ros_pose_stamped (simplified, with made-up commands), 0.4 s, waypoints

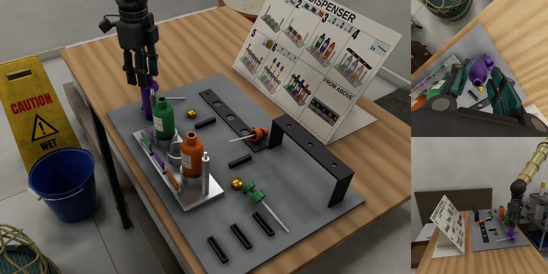R 676 96 142, 0 0 -100, 64 77 0, 44. Camera 592 -685 653, 22 69 -69, 95 -30 0
pose: {position: {x: 0.6756, y: 0.0957, z: 0.1417}, orientation: {x: 0.342, y: 0.940, z: -0.001, w: 0.000}}
gripper: {position: 0.0436}

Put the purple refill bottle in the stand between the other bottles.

pose: {position: {x: 0.6758, y: 0.0955, z: 0.1365}, orientation: {x: 0.342, y: 0.940, z: 0.000, w: 0.001}}
